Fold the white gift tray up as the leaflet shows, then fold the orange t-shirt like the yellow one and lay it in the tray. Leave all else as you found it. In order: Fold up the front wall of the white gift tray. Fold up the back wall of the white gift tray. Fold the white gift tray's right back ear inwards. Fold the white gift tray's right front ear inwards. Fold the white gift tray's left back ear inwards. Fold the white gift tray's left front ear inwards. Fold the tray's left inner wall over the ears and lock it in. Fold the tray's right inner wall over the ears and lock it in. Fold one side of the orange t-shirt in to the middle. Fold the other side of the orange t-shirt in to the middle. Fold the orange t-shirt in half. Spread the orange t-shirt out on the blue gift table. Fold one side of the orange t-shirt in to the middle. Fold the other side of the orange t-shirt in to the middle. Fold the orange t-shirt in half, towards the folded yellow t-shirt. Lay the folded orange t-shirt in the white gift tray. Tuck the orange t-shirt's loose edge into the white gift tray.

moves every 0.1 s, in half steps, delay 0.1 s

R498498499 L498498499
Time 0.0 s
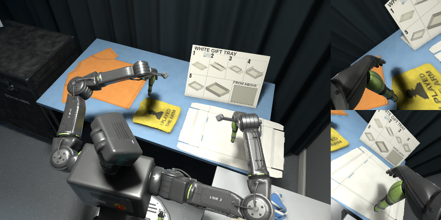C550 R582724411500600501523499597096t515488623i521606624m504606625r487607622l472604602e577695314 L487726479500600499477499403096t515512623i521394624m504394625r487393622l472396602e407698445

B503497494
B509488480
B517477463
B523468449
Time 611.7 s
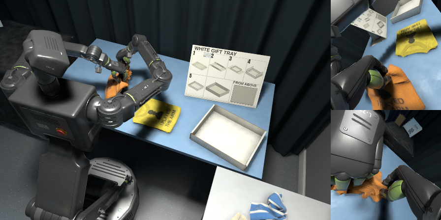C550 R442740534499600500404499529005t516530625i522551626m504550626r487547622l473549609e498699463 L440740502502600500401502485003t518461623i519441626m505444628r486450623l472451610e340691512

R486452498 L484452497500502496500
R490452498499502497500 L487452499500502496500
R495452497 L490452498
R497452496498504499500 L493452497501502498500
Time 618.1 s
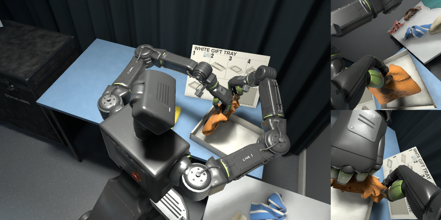C550 R586716453502600497431503573004t514531624i522550626m504550627r487547622l473549609e600686367 L568716429506600497408507540001t523460624i523441626m509446627r487450623l473451610e479681481

R505526498 L501526498500502500500
R504528497 L501528498
R501530498 L499530497
R501530498 L497532496
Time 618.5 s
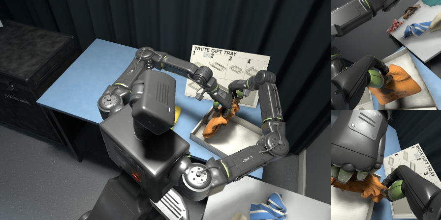C550 R588722453502600497432503573004t514531624i522551626m504550627r487547622l473549609e600689366 L569722429507600497409507541001t523460624i523441626m509446627r487450623l472451610e480684481

R501532498 L498532499500502500500
R501532498501502498500 L498532499
R498526499 L496528498
R498518499500502500500e500504500 L496520498
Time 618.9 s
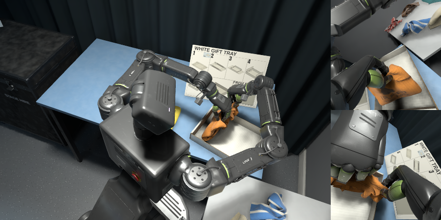C550 R588730453503600497432504573004t514531624i522551626m504550627r487547622l473549609e600693366 L569729429506600497409507541001t523460624i523441626m509446627r487450623l472451610e480688481

R498510499 L496512498
hold
hold
R500498500
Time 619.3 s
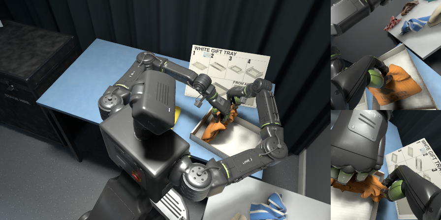C550 R588733453502600497433504574004t514531624i522550626m504550627r487547622l473549609e601694365 L569733429506600497409507541001t523460624i523441626m509446627r487450623l473451610e480690481

hold
hold
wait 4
R497500501 L496502500
R495504502 L493506501
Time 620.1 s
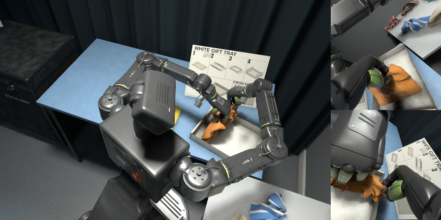C550 R588733453502600497433504574004t514531624i522551626m504550627r487547622l473549609e600694365 L569733429506600497409507541001t523460624i523441626m509446627r487450623l472451610e480690481

R492512503 L491514500
R492518503 L491520500
R495520502 L493522501
R498522499 L496522500
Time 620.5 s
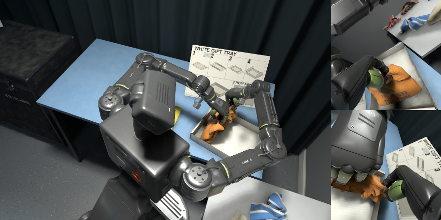C550 R587736454502600497433504574004t514531624i522550626m504550627r487547622l473549609e600696365 L568736429506600497409507541001t523460624i523441626m509446627r487450623l472451610e479692482

R502520496 L500520496501500498500
R506520492499498497500 L504520491
R508520488 L507520486
R511518485498498499500 L508520484499500497500
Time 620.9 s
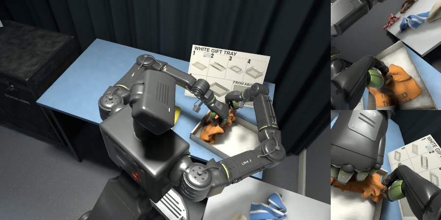C550 R588741453503600497432505573004t514531624i522550626m504550627r487547622l473549609e600698365 L569741429507600497409508542001t523460624i523441626m509446627r487450623l472451610e479694481

R511516485498498499500 L509520485
R510516487499498497500 L509518486
R510516487499498497500 L509516485
R513514486498498499500 L509514485
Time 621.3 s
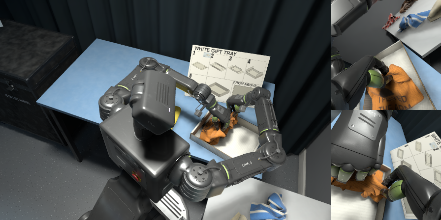C550 R591745450504600496431506572004t514531624i522550626m504550627r487547622l473549609e601700363 L572745426508600496410509542001t523460624i523441626m509446627r487450623l472451610e482697480

R514514484496496498500 L511514485499500497500
R514512484 L512514484
R513512486499498497500 L510514483
R514510484499498497500 L512514484
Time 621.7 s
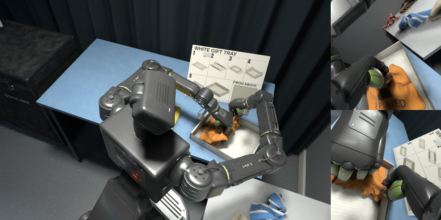C550 R594748447505600494430508571004t514531624i522551626m504550627r487547622l473549609e601701361 L575748423509599496410510542001t523460624i523441626m509446627r487450623l472451610e485700478

R514510484499496497500 L513512482
R514510484 L511510481499498497500
R514508484498498499500e503496495 L510510483
R514508484499496497500 L512510484
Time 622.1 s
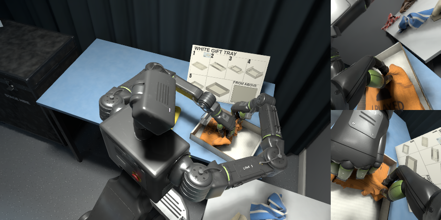C550 R598751443506600494428509569004t514531624i522551626m504550627r487547622l473549609e602703359 L578751419510599496410511541001t523460624i523441626m509446627r487450623l472451610e489702475

R514506484499496497500 L513508482498500499500
R514506484 L512508484
R510502487 L509504486499500497500
R505502494 L502502490
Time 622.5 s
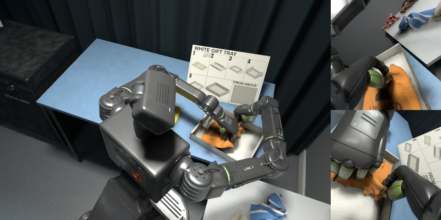C550 R601753440507599493427510568004t514531624i522551626m504550627r487547622l473549609e603702357 L582753416511599495410512541001t523460624i523441626m509446627r487450623l472451610e492703473

R501500498
L496500498
hold
hold
R498498499502498496500 L496500498503500499500
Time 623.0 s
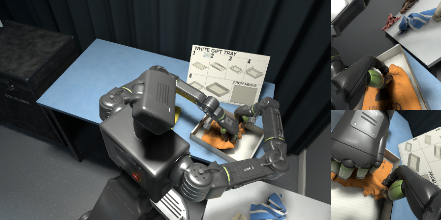C550 R601753440507599493427510568004t514531624i522551626m504550627r487547622l473549609e603703356 L582753415511599495410512541001t523460624i523441626m509446627r487450623l472451610e493704472

R496500498505498494500 L495502497505500498500
R495502496511500492500 L494504495508500497500
R495506496514500489500 L494506493511500496500
R495508496515500487500 L494510493512500497500
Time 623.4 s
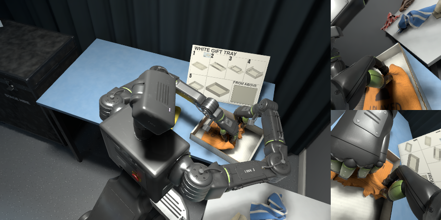C550 R601754439512599498427510568004t514531624i522551626m504550627r487547622l473549609e603703353 L582754415513599499410512542001t523460624i523441626m509446627r487450623l472451610e493704472

R495510496514500489500 L494512493512500497500
R496510498511500494500 L495512496510500498500
R496512500511498496500 L495512497508500497500t497467482
R496514498512498497500 L494514499509500500500
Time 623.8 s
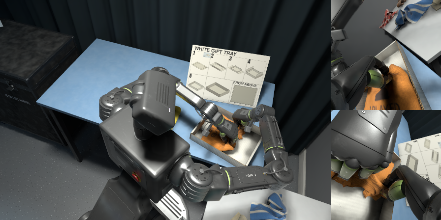C550 R601757439518598508428508569004t514531624i522550626m504550627r487547622l473549609e604705347 L582757415514599507410510543001t523460624i523441626m509446627r487450623l472451610e495704471

R496514498512498499500 L495514497507498503500
R498514499509498500500 L495514497507498503500
R497514501506500501500 L495514497506498505500
R496512500504500502500 L495512497
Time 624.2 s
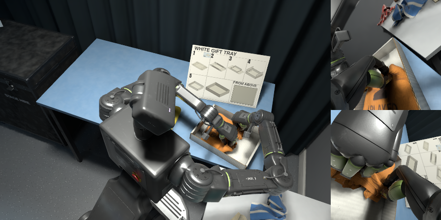C550 R601760439518597515427503568004t514531624i522551626m504550627r487547622l473549609e604708344 L582760415513598513410506542001t523460624i523441626m509446627r487450623l472451610e496705469

R497508501 L496508498501500503500
hold
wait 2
R497498501 L494498499
R499494502497500496500 L496494500497500496500
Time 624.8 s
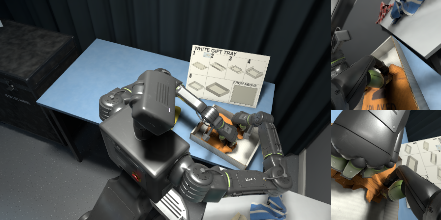C550 R601761439518597516427502568004t514531624i522551626m504550627r487547622l473549609e604709343 L582761415511598514409504542001t523460624i523441626m509446627r487450623l472451610e497705469

R499488502492500494500 L496490498494500495500
R498484504488502492500 L496484498491502491500
R501480503486504491500 L496478498492502489500
R502478501487504490500 L498478499493502488500
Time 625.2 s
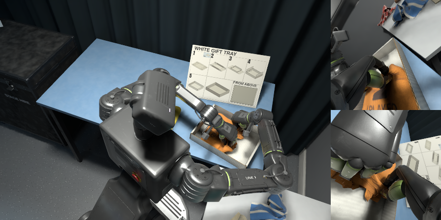C550 R601759439521597511428508568004t514531624i522551626m504550627r487547622l473549609e604707345 L582759415515598510410509542001t523460624i523441626m509446627r487450623l472451610e495706470

R500476500487504490500e502470523 L498478499491502487500
R501476503487504490500 L496478498491502487500
R501478503487506490500 L497478496493502486500
R500480500488506488500 L497480496494502484500
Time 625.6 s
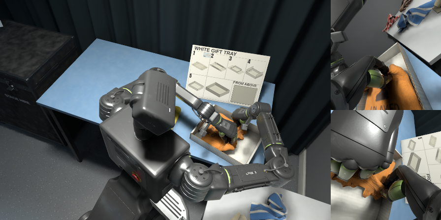C550 R602755439528596501431520569004t514531624i522550626m504550627r487547622l473549609e605702349 L583755414523597504412520543001t523460624i523441626m509446627r487450623l472451610e491707472

R500484500492504489500 L497486496494502489500
R500486500496502494500 L496490498497502492500
hold
R498496499498500499500
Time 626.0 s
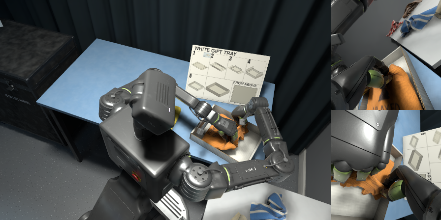C550 R602752438533594494434528570004t514531624i522550626m504550627r487547622l473549609e605698352 L583752414532595500414528543001t523460624i523441626m509446627r487450623l472451610e488709474

hold
hold
R497500501 L496500498
R497504501501500498500 L496504498
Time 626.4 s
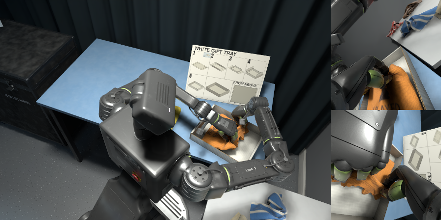C550 R602752438534594493435529570004t514531624i522550626m504550627r487547622l473549609e605698352 L583752414532595500415529544001t523460624i523441626m509446627r487450623l472451610e488709474

R496508503 L495510497501500498500
R495512502501500498500 L494512499
R493514501504500497500 L493514501503500499500
R492514503 L490514502504500500500
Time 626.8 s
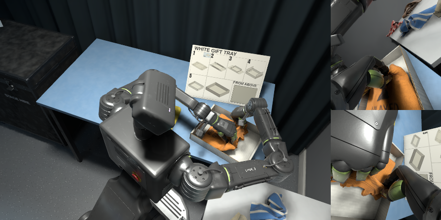C550 R602754438534594494435529570004t514531624i522550626m504550627r487547622l473549609e604699352 L583754414533595501415529544001t523460624i523441626m509446627r487450623l472451610e488711473

R489512504504498502500 L488514503504498502500
R488510507507498503500 L487512505505498504500
R488510507507498503500 L487510505506498507500
R489510506509498504500 L487508505507498508500
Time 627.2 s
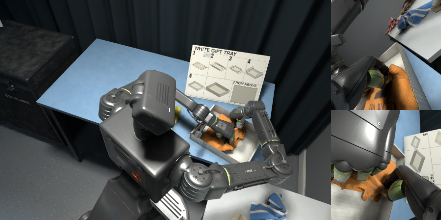C550 R600757440533594498434525571004t514531624i522550626m504550627r487547622l473549609e604701352 L581757415530595504414526544001t523460624i523441626m509446627r487450623l472451610e487712473

R489508504510498507500 L488508503507498510500
R492506503510498507500 L490508502506498511500
R492506503511496510500 L492506503506498511500
R494504504512494512500 L492506503507498514500
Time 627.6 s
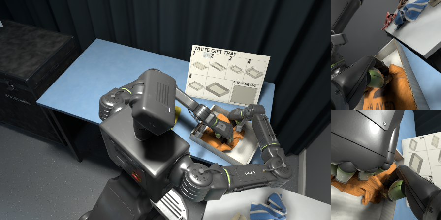C550 R598759441528596505432517571004t514531624i522550626m504550627r487547622l473549609e604704349 L579759417523597509412517544001t523460624i523441626m509446627r487450623l472451610e489710473

R495504502514496513500 L493506501508496517500
R497502501515496511500 L494504499508496517500
R498502499511496510500 L494502499506498511500
R497502501508498506500 L494502499503498508500
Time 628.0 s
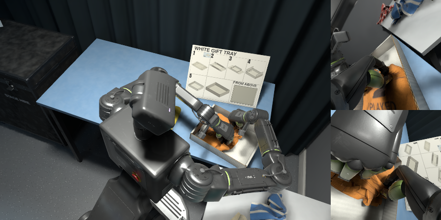C550 R597760441519597515428504569004t514532624i522551626m504551627r487547622l473549609e604708346 L578760417512598514409505542001t523460624i523441626m509446627r487450623l472451610e493706472

hold
R497500501 L495500502501500503500
hold
hold
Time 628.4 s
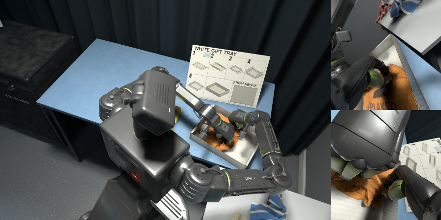C550 R597760441517597518428500569004t514532624i522551626m504551627r487547622l473549609e604710344 L578760417509598515409502542001t523460624i523442626m509446627r487450623l472451610e495704471

hold
R501500498501498503500t505534485i497481491m501489493r500503500l499503501 L499502497t496471486i497519492m496512493r500500499l499498500
R504502495t502514495i499499499m500506499r499511501l497511502 L501502494501498503500t494492495i497504497m496499497r500492500l497488502
R507502494t501491500i500521501m500523501r499529502l498524501 L503504495t492516500i498486499m497481499r499476500l498477501
R505502494502500501500t501481500i500525500m500528500r500527501l499527499 L503502495501500503500t493525501i499483500m498479499r500477499l501471499
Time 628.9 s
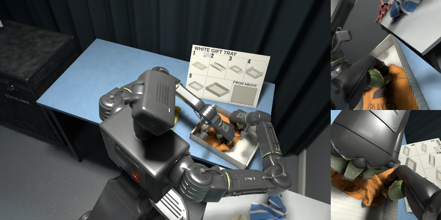C550 R598760441516597518427499569005t514533624i522552626m504553627r487551622l471553610e604710344 L578761417508599515409501542003t522461624i524441626m506445627r486447623l471447610e496704470

R504502495t501477501i499523499m501522498r501516499l502520498 L504502495t495527501i499479500m499482499r502484498l503480498
R503500495502500501500t500482500i498519497m501509497r501508498 L506500496502500501500t498516500i499488500m499489499r502490498
R503498495t500495500i498513497m500501498l502504499 L504500495i499496500l501497499
R504498495501500503500t500501500i499509497l501502500 L503498493502500501500t500503500m500498500r500497500
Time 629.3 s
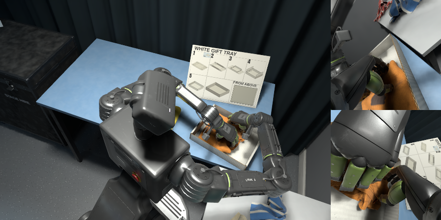C550 R599761440515597519427498569052t515512624i521579625m504580626r487577622l472580609e604711342 L580761416507599516409500542050t514486624i521420625m504423625r488423622l472419609e498704469

R504498495t500504500i500504499 L504498495t501502500l500499500
R505500494i501500500 L506500496t501500500
R505500494500498500500t500505500i501496502r500496500l500496500 L504500495499498502500
R505500494502498501500t500508500i501493502m500498500 L503500493501498503500t501497501
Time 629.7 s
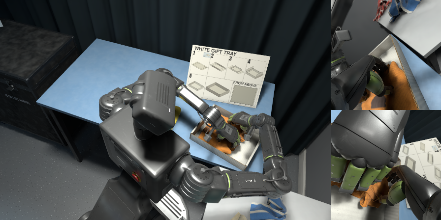C550 R601761439514597520427497569054t515514624i520587623m504579625r487580622l473582609e604711341 L582762415506598517409499542053t515489624i521420626m504421625r488420621l473418609e500704467

R504500495t500511499i500491502m500497500 L504498495
R504500495t500508499m500497500r500498500l500498500 L506498496t501497501
R504498495t500503500m500497500r500497500l500497500 L505498494
R504498495i500497500m500497500r500496500l500496500 L505500494500500500500t500498500
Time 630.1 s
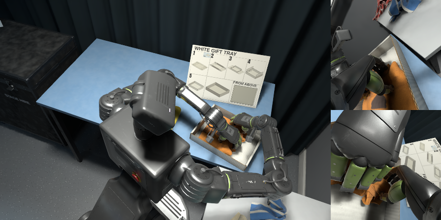C550 R602762438513597521427496568038t516524624i521578625m504577625r487576622l473578609e604711340 L583762414505598517409497541051t515487625i521420626m504421625r488420621l473418609e502704466

R504500495r500496500l500496500 L504500495
R505500494502500501500t500499500m500498500r500496500l500496500 L504500495501500503500t500499499
R505500494m500498500 L504500495t500499499
R504500495r500498500e503492499 L505500494
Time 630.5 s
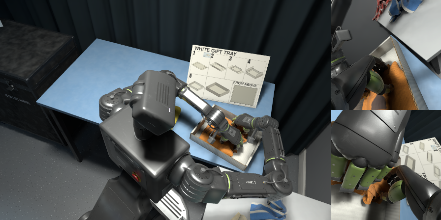C550 R604762437513597521427495568036t515524624i521576626m504574625r487571622l473573609e604712339 L584762412503598517409496541050t515485625i521420626m504421625r488420621l473418609e503704464

Re502492501
R500496500t500499500
Rl500499500
hold
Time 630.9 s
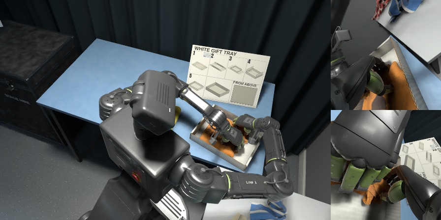C550 R605762436513597521427495568036t515523624i521576626m504572625r487569622l473572609e604711339 L585762412503598518409496541050t515485624i521420626m504421625r488420621l473418609e504704463

hold
R496500498
R497500496502498501500 L496498498502500501500t500500501
R497500496504498502500 L496500498
R498500499504498502500 L498500499501500503500
R496500498 L498500499t501500500
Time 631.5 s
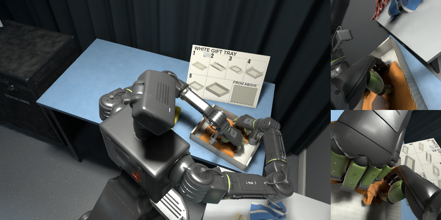C550 R605763436512597523426493567036t515523624i521576626m504572625r487569622l473571609e604711338 L585763412503598518409495541050t515485625i521420626m504421625r488420621l473418609e505704463

R496500498502498501500 L496500498
R496500498503498499500 L496500498
hold
hold
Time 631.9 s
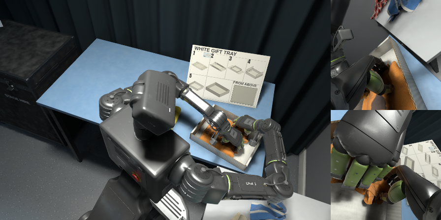C550 R605763436511596525425492566036t515523624i521576626m504572625r487569622l473571609e604712337 L585763411502598518409494541050t515486625i521420626m504421625r488420621l473418609e505703462

Lt501500499
hold
hold
R498500499
hold
hold
Lt500500501
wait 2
Rt500499501
hold
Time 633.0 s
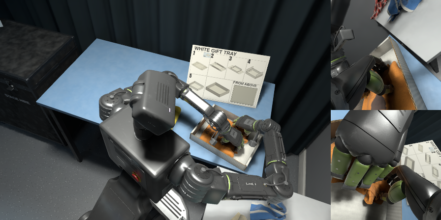C550 R605763435511596525425492566036t515523624i521576626m504572625r487569622l473571609e604712337 L585763411502598518409494541050t515486625i521420626m504421625r488420621l473418609e505703462

R501498498 L501498498
R504500495i500499500r500499500 L504498495
R506500492501500503500i500498500m500499500l500499500 L505498494502498501500
R506500492t500500499 L505498494t501499500
R507498494r500499500 L505500494500500500500
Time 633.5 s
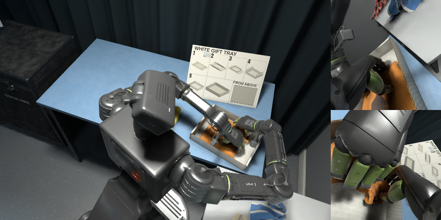C550 R606763435511596525425491566036t515523624i521576626m504572625r487568622l473571609e604712337 L586763411501598519409493540051t515486625i521420626m504421625r488420621l473418609e506703461

R507498494502498501500t500499500 L505500494
R507498494 L505498494
R505500494 L505498494500500500500
R505500494 L507498494t501499499
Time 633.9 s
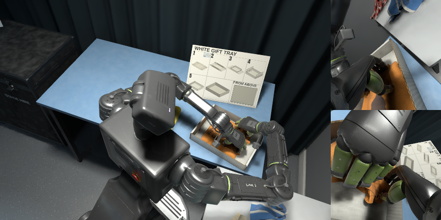C550 R607763433509596526425490565034t515524624i521575626m504572625r487567622l473570609e604713336 L588763409501598519409493540051t515486625i521420626m504421625r488420621l473418609e508703459

R505500494502500501500 L507498494
R507500494 L505498494500500500500
R507500494 L504498495
L504498497t500499500
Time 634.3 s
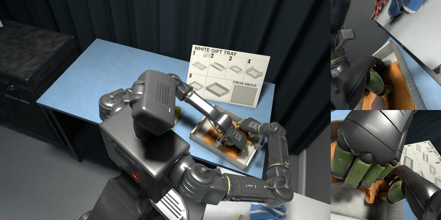C550 R609763432509596527425489565034t515525624i521575626m504572625r487567622l473570609e604713335 L590763408500598519409493540050t515486624i521420626m504421625r488420621l473418609e509703457

R499500497
hold
Lt500499501
hold
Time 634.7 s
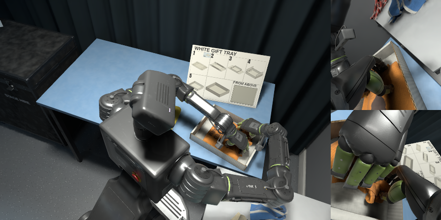C550 R610763432509596527425489565034t515525624i521575626m504572625r487567622l473570609e604713335 L591763407500598519409493540050t515486624i521420626m504421625r488420621l473418609e510703457

hold
hold
hold
hold
hold
hold
hold
Lt499500500
hold
Lt500500499
Lt500500499
hold
hold
hold
hold
hold
hold
Lt500499501
hold
Lt501499501
hold
hold
hold
hold
Lt500500499
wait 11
Lt500499501
hold
hold
hold
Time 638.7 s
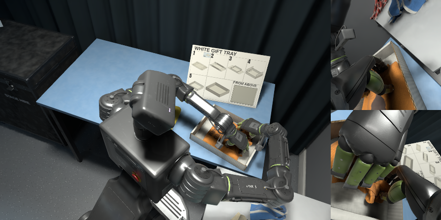C550 R610763432509596527425489565034t515525624i521575626m504572625r487567622l473570609e604713335 L590763407500598519409493540050t515486625i521420626m504421625r488420621l473418609e510703457

hold
R497494501 L496494500
R497490501497500501500 L496488500498500499500t500500499
R496480500494502499500 L497480501495502497500
R495472502491502500500 L497472501494502495500
R495466502491502500500 L495468502494500495500
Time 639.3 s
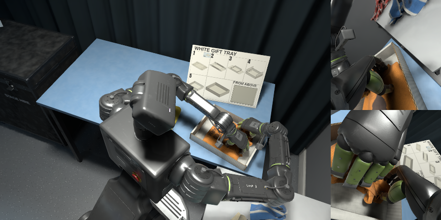C550 R610762431509596525425490566034t515524624i521575626m504571625r487567622l473570609e604712335 L590761407501598517409494541050t515485624i521420626m504421625r488420621l473418609e509703458

R495464502491502500500 L494466499494500495500
R496462500491504500500t500491500i500505500m500508500r500511500l500512500 L494464499493500497500
R497462501490504502500 L493462501493500497500
R499458502492504503500r500510500 L489462504493498497500
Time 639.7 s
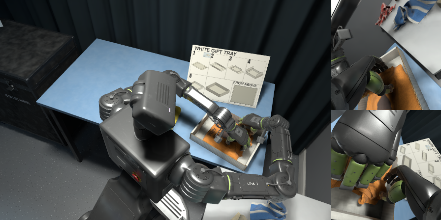C550 R609755431509598518427494568038t515522624i521575626m504573625r487570622l473573610e605708337 L590754407505599512409499541050t515485624i521420626m504421625r488420621l473418609e507700461

R500456504492504503500 L481462507493494497500
R500456504489506504500e504472520 L473460510492490498500
R501454503489506504500e504470520 L467458509492486498500
R505452503491508505500e503472517 L459458512492482498500
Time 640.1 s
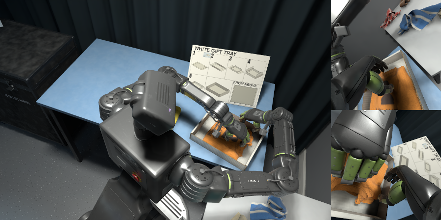C550 R609746432507599511429497570050t515515624i521579626m504579625r487580622l473582609e606703340 L587746408507600507407503537050t515485624i521420626m504421625r488420621l473418609e504698465

R505452503490508507500 L454456514492480498500
R507452503490508507500 L451458515492478498500
R506452505493508506500 L452460513492478498500
R505464503494508504500 L462470511493482501500
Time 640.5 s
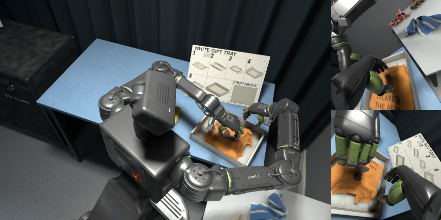C550 R611736432502600503433499575050t515515624i521579626m504579625r487580622l473582609e606697344 L577737411508600502403507523050t515485624i521420626m504421625r488420621l473418609e497695471

R502476501 L474480508496488500500
R500488500497502501500 L486490502
hold
hold
